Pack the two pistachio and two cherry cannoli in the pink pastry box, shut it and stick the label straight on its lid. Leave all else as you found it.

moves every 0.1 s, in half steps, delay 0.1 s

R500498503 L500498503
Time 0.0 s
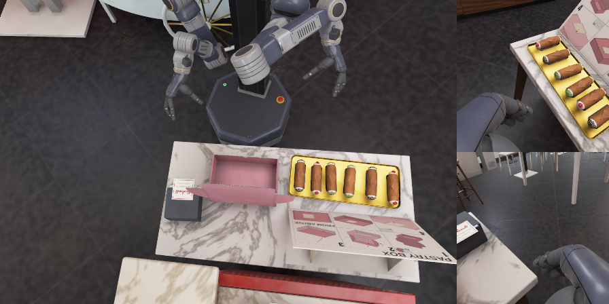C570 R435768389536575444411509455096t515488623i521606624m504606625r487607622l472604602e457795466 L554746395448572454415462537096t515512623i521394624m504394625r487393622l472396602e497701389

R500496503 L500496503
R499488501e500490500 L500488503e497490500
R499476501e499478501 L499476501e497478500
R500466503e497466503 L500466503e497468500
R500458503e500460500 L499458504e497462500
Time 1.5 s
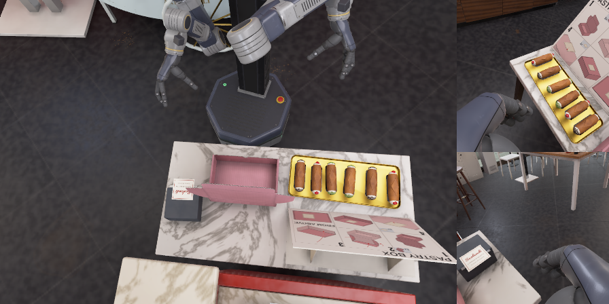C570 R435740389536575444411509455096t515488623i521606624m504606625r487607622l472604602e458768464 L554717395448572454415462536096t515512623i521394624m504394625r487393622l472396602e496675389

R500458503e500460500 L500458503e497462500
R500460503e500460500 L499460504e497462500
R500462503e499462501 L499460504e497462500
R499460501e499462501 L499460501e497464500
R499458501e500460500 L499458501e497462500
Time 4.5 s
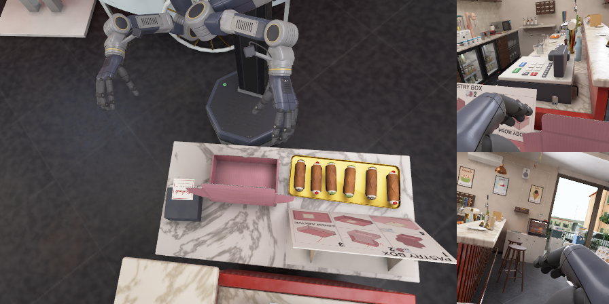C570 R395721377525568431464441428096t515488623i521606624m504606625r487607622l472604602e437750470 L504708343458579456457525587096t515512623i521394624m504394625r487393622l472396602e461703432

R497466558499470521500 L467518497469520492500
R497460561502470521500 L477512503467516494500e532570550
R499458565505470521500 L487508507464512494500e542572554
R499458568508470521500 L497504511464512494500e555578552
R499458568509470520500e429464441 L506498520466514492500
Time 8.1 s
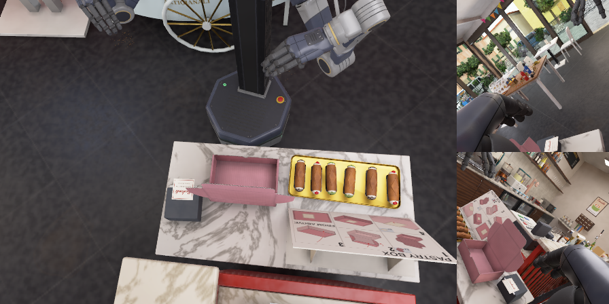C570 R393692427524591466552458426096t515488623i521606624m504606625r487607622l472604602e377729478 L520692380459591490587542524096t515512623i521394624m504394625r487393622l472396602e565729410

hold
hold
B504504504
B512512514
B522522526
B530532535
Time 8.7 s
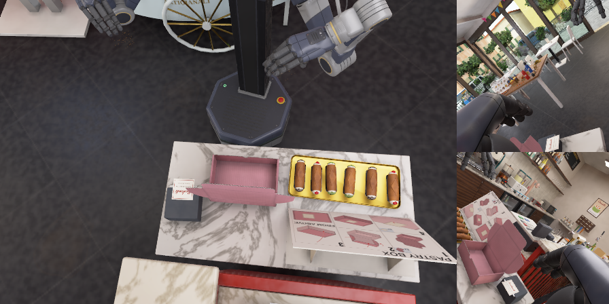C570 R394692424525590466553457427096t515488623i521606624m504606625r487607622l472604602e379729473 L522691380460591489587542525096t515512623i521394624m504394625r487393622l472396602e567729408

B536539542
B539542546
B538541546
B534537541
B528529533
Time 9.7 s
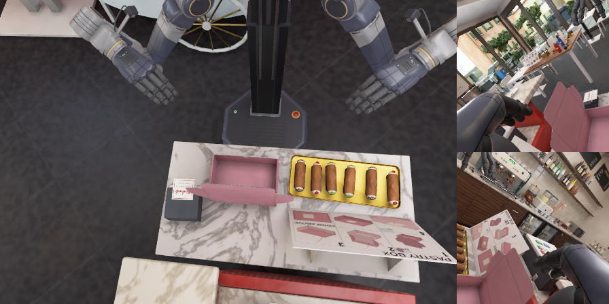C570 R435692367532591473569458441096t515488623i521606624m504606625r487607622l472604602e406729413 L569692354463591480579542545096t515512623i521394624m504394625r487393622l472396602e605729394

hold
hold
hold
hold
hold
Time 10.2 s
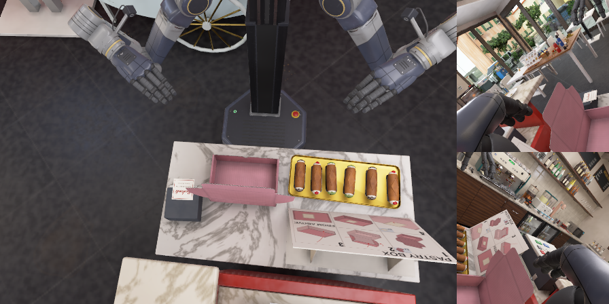C570 R434692367532591473569458441096t515488623i521606624m504606625r487607622l472604602e406729413 L569692354463591480579542545096t515512623i521394624m504394625r487393622l472396602e605729394

hold
hold
hold
Li501500500r500513502l500503502
Li502500500m501500500r500540494l502524507
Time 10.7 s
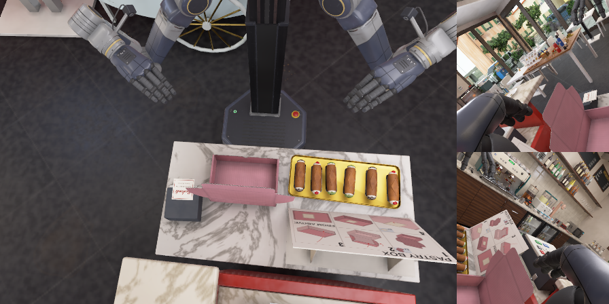C570 R434692368532591473569458441096t515488623i521606624m504606625r487607622l472604602e406729413 L569692354463591480579542545096t515512623i521394624m504394625r487393622l472396602e605729394

Li502500500m502500500r502561468l506556494
Lm502500500r503549450l507560465
Lr502522455l504536454
Lr501504477l501507468
Ll500499487
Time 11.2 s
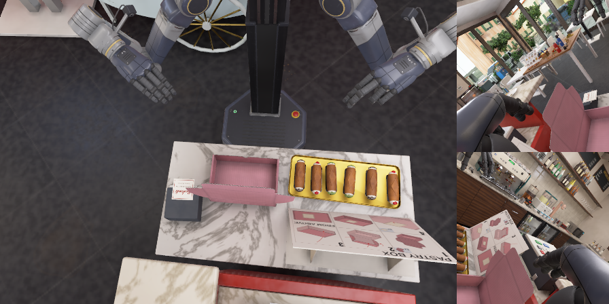C570 R434692368532591473569458441096t515488623i521606624m504606625r487607622l472604602e406729413 L569692354463591480579542545096t515512623i523394624m506394625r490460575l479463574e605729394

Lt500499501i500503501m500502500r500500497l501499495
L493512487497500500500t500490501i500513501m500510500e499506510
L481528465493500499500t500488501i500514501m500512500e499516524
L470544447489498495500t500485501i501511500m500512500e497520533
L466556434484498493500t500487500i501510500m500512500e488524533
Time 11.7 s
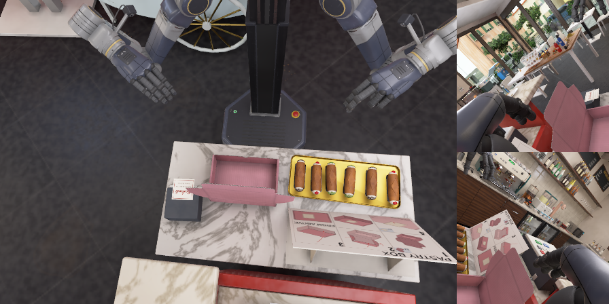C570 R434692368532591473569458441096t515488623i521606624m504606625r487607622l472604602e406729413 L567695350463590478579543543084t515503624i523407626m506403625r490460566l479461560e605731396

L463564429483498495500t500487500i500511500m500512500e472530523
L463568429483498492500t500487500i500511500m500512500
L464572430481500491500t500499500i500500499m500501500
L468576432483502489500t500490499i500504499m500504499r500500498l500500498
L471582437483502486500t500498500i500504500m500505500r500500499l500500499
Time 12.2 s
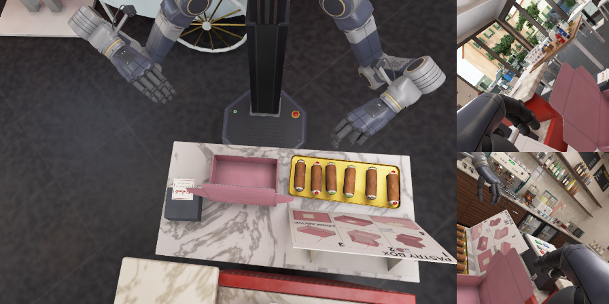C570 R434692367532591473569458441096t515488623i521606624m504606625r487607622l472604602e406729413 L556715328470588463582543537053t515486624i524419625m506418625r490460566l479461560e595740402

L477588443483504483500t500497500m500505500
L487594452481508479500t500498500i500501500m500501500r500500501
L498600462480510478500t501486498i499506499m500505499r500499499l500500499
L509602479478512477500t500499500i500501500m500501500r500500501l500500501
L524600495478514474500t500504500i500499500l500500501e476518540
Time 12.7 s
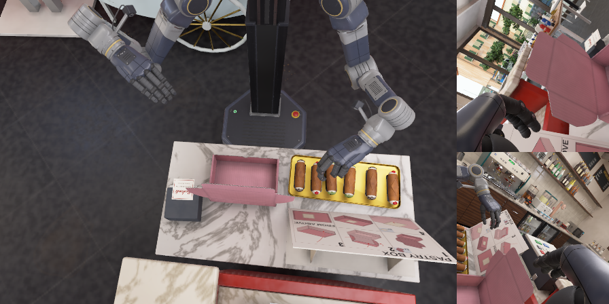C570 R434692367532591473569458441096t515488623i521606624m504606625r487607622l472604602e406729413 L553738314482586452590534526039t515478624i524425625m506424625r490460565l479461559e588745405

L541592517480516475500r500500501e479516546
L556582537482520475500
L565572548487524476500
L572562552494526478500
L575560552501528479500
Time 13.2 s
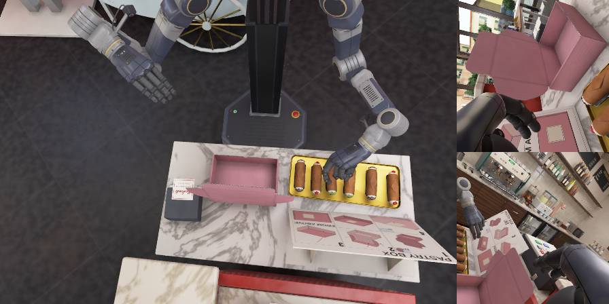C570 R434692368532591473569458441096t515488623i521606624m504606625r487607622l472604602e406729413 L567764321491579439599513502043t515482624i524424625m506424625r490460566l478461560e580750419

L573562550507528481500
L558562535505522486500
L536560515504514490500
L517542502
L506516500503502497500
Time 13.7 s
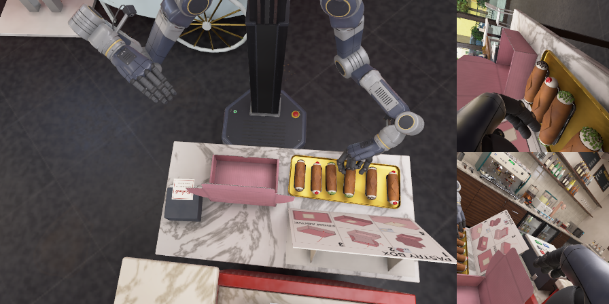C570 R434692367532591473569458441096t515488623i521606624m504606625r487607622l472604602e406729413 L581781329490582443599500483043t515482624i524424625m506424625r490460566l478461560e584749419

hold
L499498501500500500500
Lm500501500
L500510497500502500500
L500528489500506500500
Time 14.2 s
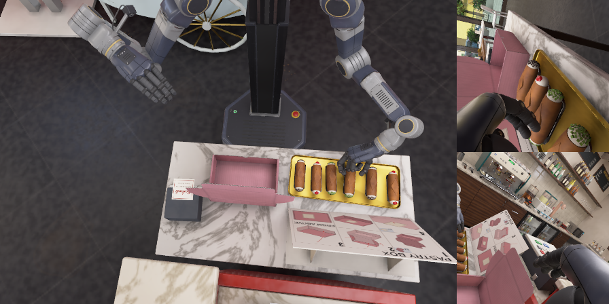C570 R434692367532591473569458441096t515488623i521606624m504606625r487607622l472604602e406729413 L582782329490582444598500482043t515482624i524424625m506424625r490460566l478461560e584749419

L500536486
L498534487500504500500
L498532490
L497528492
L498518496
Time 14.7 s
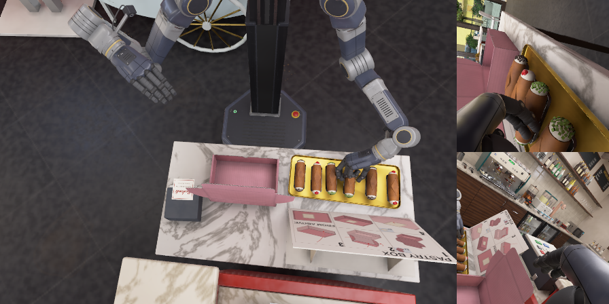C570 R434692367532591473569458441096t515488623i521606624m504606625r487607622l472604602e406729413 L581792325488582444598500478042t515482624i524424625m506425625r490460566l478461560e586747415

hold
Lm500499500
Li500501500m500501500
Li500509500m500510500
Li500511500m500511500
Lt500497500i500498500m500498500
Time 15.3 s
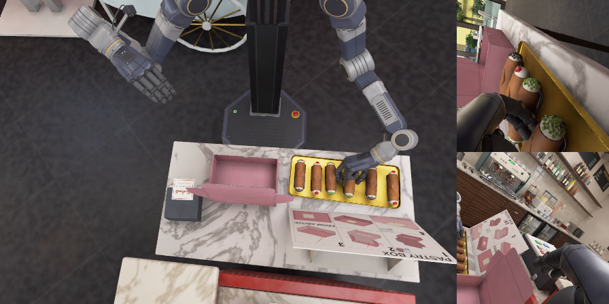C570 R434692367532591473569458441096t515488623i521606624m504606625r487607622l472604602e406729413 L581793325488582444598500479040t515482624i524427625m506428625r490460566l478461560e586747415

Lt500493500i500496500m500495500r500500498l501500498
Lt501488499i499498500m500498499r500500497
Lt501487498i499505499m500505498r500500497l501500497
Li500507499r500500497
Li500508499m500505499r500500497l501500497
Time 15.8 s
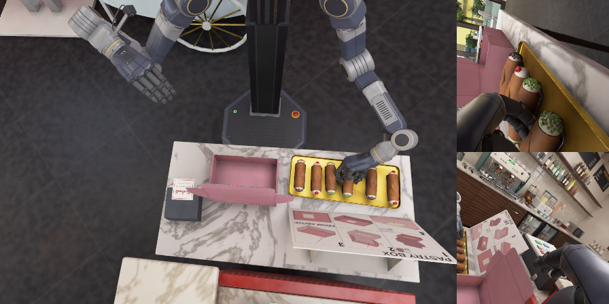C570 R434692367532591473569458441096t515488623i521606624m504606625r487607622l472604602e406729413 L581793325488582444598500479032t515476624i524428625m506430624r490460562l479461556e586747415

Lr500500497
Lt500491498r500500497l500500498
L502486504r500499497l500500498
L502468507
L499446510i499506499r500499498l500499498
L490428513500498500500e502500510
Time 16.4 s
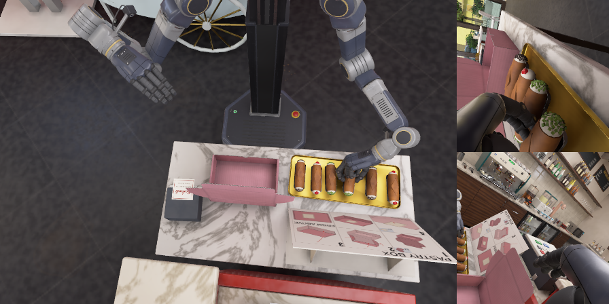C570 R434692367532591473569458441096t515488623i521606624m504606625r487607622l472604602e406729413 L581788325488582444598500479032t515476624i524429625m506430625r490459558l479461553e586747415

L462436511500496500500e492506512
L426456502500494500500t501490498r499499499l500499499
L402470495500494500500
L398476494499494501500
L398482497r500498499l500499499
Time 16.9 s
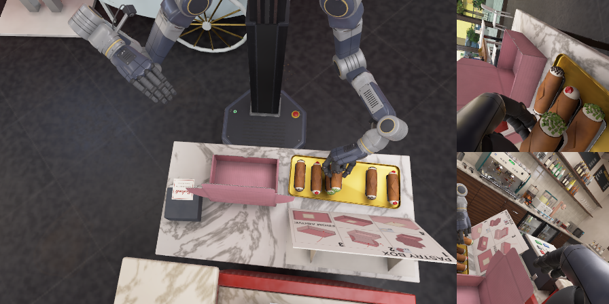C570 R434692367532591473569458441096t515488623i521606624m504606625r487607622l472604602e406729413 L561775326491582444599500484032t515476624i524428625m506430625r490458557l478459551e579750419

L398484497500498500500
L398486497500498500500
L400488498499498501500
L400490498
L398490497
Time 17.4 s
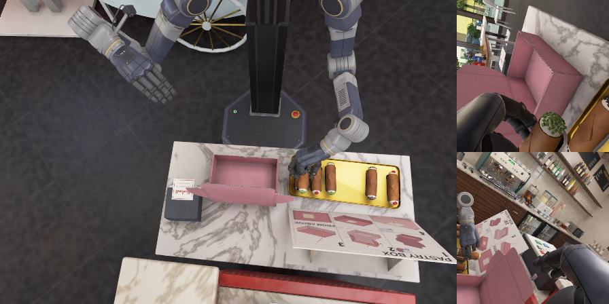C570 R434692367532591473569458441096t515488623i521606624m504606625r487607622l472604602e406729413 L535772325492582444599500486032t515476624i524428625m506430625r490457556l478458551e575751418

L398490497497498500500e509492470
L400492498
L401490500499498501500
L404490500499498501500
L435510499499496501500
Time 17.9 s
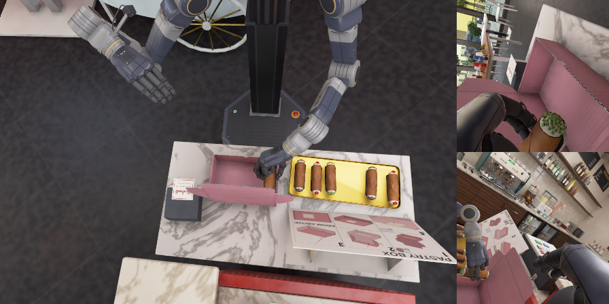C570 R434692367532591473569458441096t515488623i521606624m504606625r487607622l472604602e406729413 L507769324493582443599499487032t515476624i524428625m506430625r490457556l478458551e576749409

L475540501
L499540501499498501500
hold
hold
hold
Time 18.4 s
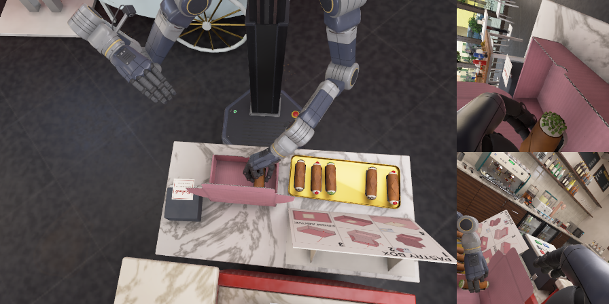C570 R434692368532591473569458441096t515488623i521606624m504606625r487607622l472604602e406729413 L501776323494582443599500489032t515476624i524428625m506430625r490457556l478458551e574749407

hold
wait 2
L503498500
hold
hold
L503520500
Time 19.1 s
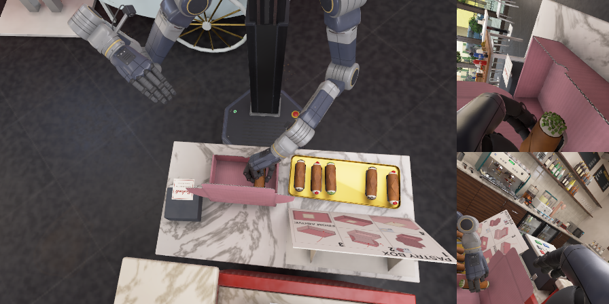C570 R434692367532591473569458441096t515488623i521606624m504606625r487607622l472604602e406729413 L501776323494582443599500489032t515476624i524428625m506430625r490457556l478458551e574749407

L503540500
L503548500
L503548500
L501540501
L501532501
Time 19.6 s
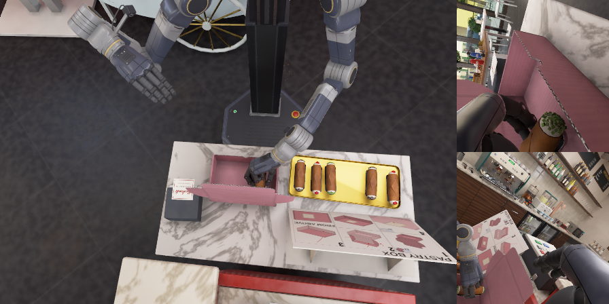C570 R434692367532591473569458441096t515488623i521606624m504606625r487607622l472604602e406729413 L501787322494582443599500490032t515476624i524428625m506430625r490457556l478458551e573750409

L501528501
L502526504t502493499i500505499m500503500
L503516503t501498500i500502500m500501500
Lt500501500i500499500m500499500
Lt499502500i500498500m500497500
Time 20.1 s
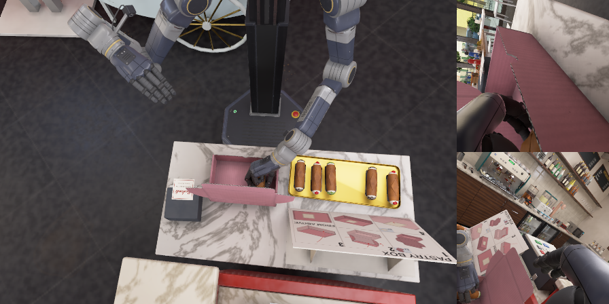C570 R434692367532591473569458441096t515488623i521606624m504606625r487607622l472604602e406729413 L501793322494582443599500489035t516478624i524427626m506430625r490457556l478458551e572750410

Li500498500
hold
Lr500501501l500501501
Lt500501500m500499500r500501502
L501494501r500502506l501502505
L501472501m500499500r500501504l501501504
L503446500t500503500i500498500m500497500r500501507l501501506
L508422497499498501500r500501505
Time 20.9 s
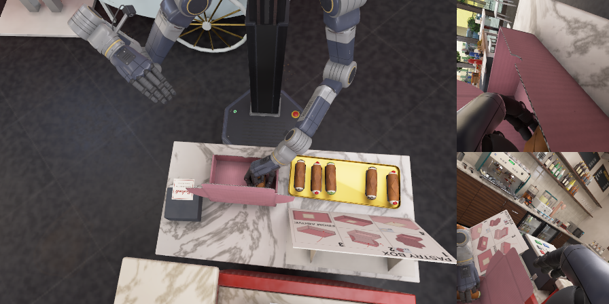C570 R434692367532591473569458441096t515488623i521606624m504606625r487607622l472604602e406729413 L501791322494582443599500489038t515480624i524426626m506427625r490459561l478460555e573750410

L520414491496500504500r500501503l501501503
L549438480495504509500r500500502l500500502
L578470470495508511500r500500501l500500501
L595492469493512513500
L603504476492512512500e527496506
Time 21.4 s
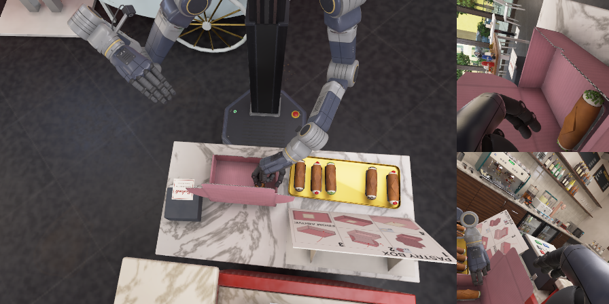C570 R434692368532591473569458441096t515488623i521606624m504606625r487607622l472604602e406729413 L513774317486578440599506485043t515482624i524424626m506424625r490460566l479461559e577749410

L604508486493510510500
L604508492496510510500
L602504503502506507500
L599502517507502504500
L593498536516498501500
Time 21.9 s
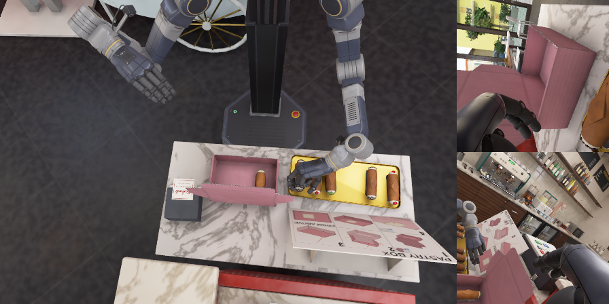C570 R434692367532591473569458441096t515488623i521606624m504606625r487607622l472604602e406729413 L541775314474575439596515477043t515482624i524424626m506424625r490460566l479461559e582748412

L586496549523494499500
L581498557528490496500
L571506559530488495500
L551524543525490497500
L530536523518494498500e510496504
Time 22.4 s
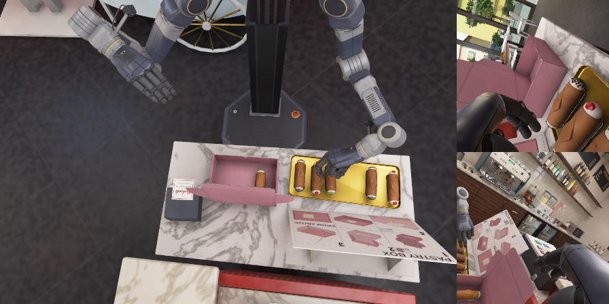C570 R434692368532591473569458441096t515488623i521606624m504606625r487607622l472604602e406729413 L562775327478585453597518486043t515482624i524424626m506424625r490460566l479461559e583749417

L516526509
L504510504503500497500
hold
L499498501
L499502501i500501500m500501500
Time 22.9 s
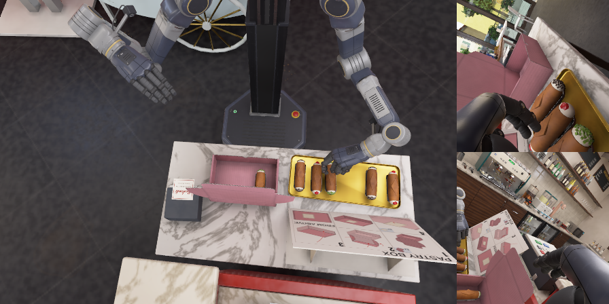C570 R434692367532591473569458441096t515488623i521606624m504606625r487607622l472604602e406729413 L566781330480589459598517490043t515482624i524424626m506424625r490460566l479461559e585748417

L497518497
L496534493
L496538493
L497534492500498500500
L496530493
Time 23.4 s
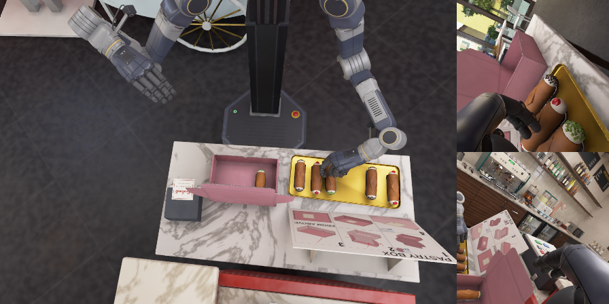C570 R434692367532591473569458441096t515488623i521606624m504606625r487607622l472604602e406729413 L565787329480589459598517490042t515482624i524425626m506425625r490460566l479461559e584748416

L498526496
L499516499
hold
Lm500499500
Lt500496500i500505500m500504500
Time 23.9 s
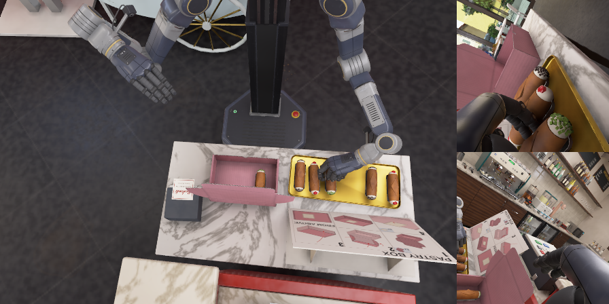C570 R434692367532591473569458441096t515488623i521606624m504606625r487607622l472604602e406729413 L565793327480589459598517491042t515482624i524425626m506425625r490460566l479461559e584748416

Lt500488500i500506500m500511500
Lt500501500i500506500m500510500
Lt501500500i500502500m500501500
L501500501t501495499i499503499m500500499r500500499
Lt501487498i499503499m500501499r500500497l500500498
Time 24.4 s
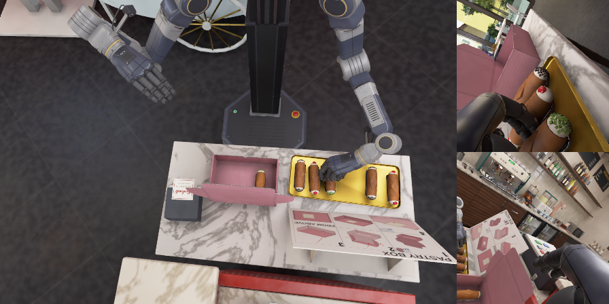C570 R434692368532591473569458441096t515488623i521606624m504606625r487607622l472604602e406729413 L564793327481589459598517491035t515480624i524430626m506431626r490460566l479461559e584748416

Lt501486497i499505498m500504498l501500497
Lt501488498r500500497
L500496503t501488498i500507499m500506498r500500497l501499497
L502482504r500500497
L502464507r500500497l500500498
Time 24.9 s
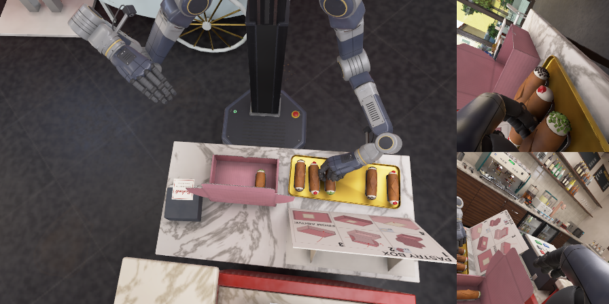C570 R434692367532591473569458441096t515488623i521606624m504606625r487607622l472604602e406729413 L565792327481589459598517491032t515478624i524430625m507431625r490460561l479460555e584748416

L497442509499500501500r500500497l500500498
L487432507496500502500
L456446503493502502500r500499498l500499498
L422468495494502503500
L405476493e487504499
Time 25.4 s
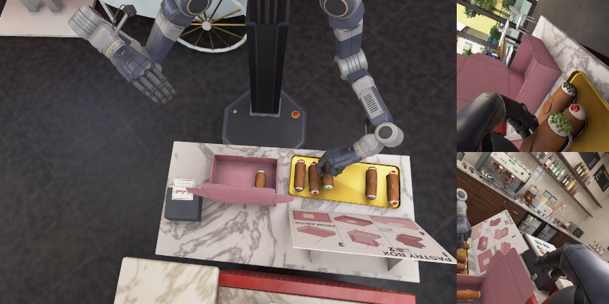C570 R434692368532591473569458441096t515488623i521606624m504606625r487607622l472604602e406729413 L558778328479588456598518490032t515478624i524431626m507431625r490459558l479459552e582749417

L402476493500500500500m499505499r499499499l500499499
L404476494501500499500
L405478495
L405478495501500501500r500499499
L404478497503500500500
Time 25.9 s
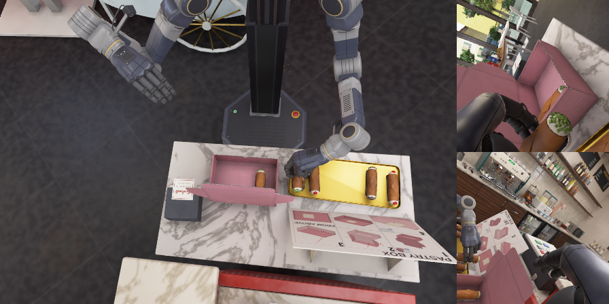C570 R434692367532591473569458441096t515488623i521606624m504606625r487607622l472604602e406729413 L528772325480588458598518490032t515478624i524431626m506431625r490458557l478458551e579749413

L404480497
L402484498
L404486500
L405488498e494484448
L408496498500500500500
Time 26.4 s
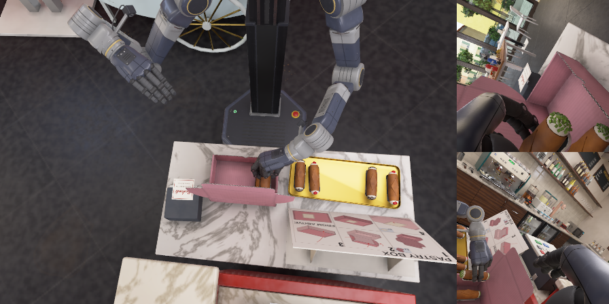C570 R434692367532591473569458441096t515488623i521606624m504606625r487607622l472604602e406729413 L503768325481589459598517490032t515478624i524431626m506431625r490458556l478458551e578747404

L415508499501500501500
L446530499
L480546501
L499534501
hold
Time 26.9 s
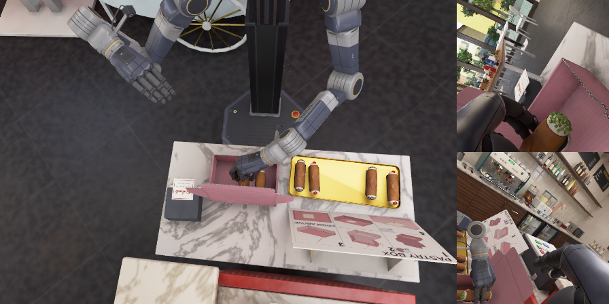C570 R434692367532591473569458441096t515488623i521606624m504606625r487607622l472604602e406729413 L488775324481590460598517490032t515478624i524431626m506431625r490458556l478458551e574745395

hold
hold
L503518500
L503538500
L501548501
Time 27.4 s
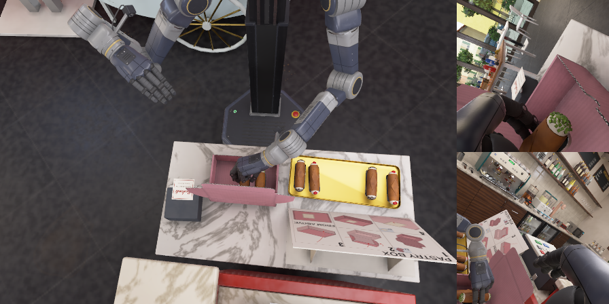C570 R434692367532591473569458441096t515488623i521606624m504606625r487607622l472604602e406729413 L488779324480589460598517490032t515478624i524431626m506431625r490458556l478458551e574745396

L501548501
L501542501
L504534501
L509528503
L514522502
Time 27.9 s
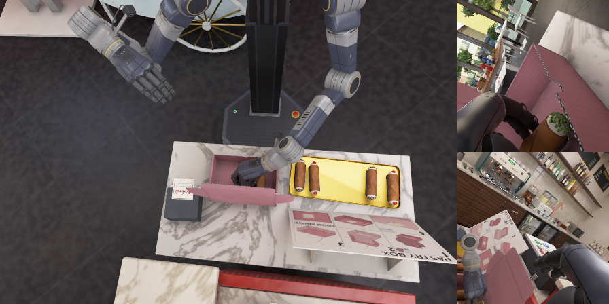C570 R434692367532591473569458441096t515488623i521606624m504606625r487607622l472604602e406729413 L488790324480589460598517490032t515478624i524431626m506431625r490458556l478458551e573746398

L523512499
L527504498t501491499i499505499m500504499
L520500499t500497500i500502500m500501500
Lt500501500i500499500m500499500
Lt500502500i500498500m500498500
